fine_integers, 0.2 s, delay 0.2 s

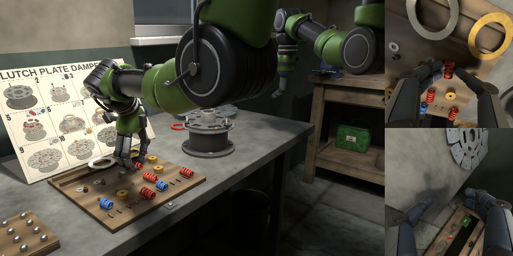R 408 -435 149, 52 -33 -79, 66 -43 61, 60, tips 0 -39 145, 12 38 146, -12 38 146. L 496 115 20, 0 0 -100, 24 -97 0, 23, tips 0 21 146, 12 -19 147, -12 -19 147. Base. Camera -86 529 347, 64 -70 -32, -74 -67 -1
40790,-43454,14873,22239,12090,4176,6001,0,-3915,14544,1151,3795,14636,-1151,3795,14636,49650,11452,1950,31155,3870,50,2264,0,2054,14564,1151,-1906,14660,-1152,-1933,14677,0,0,0

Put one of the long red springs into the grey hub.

40806,-43441,14869,22249,12091,4181,6053,0,-3965,14492,1151,3831,14640,-1152,3831,14640,49656,11452,1947,31155,3873,47,147,0,1564,14564,1151,-1412,14659,-1152,-1441,14677,-2,14,1
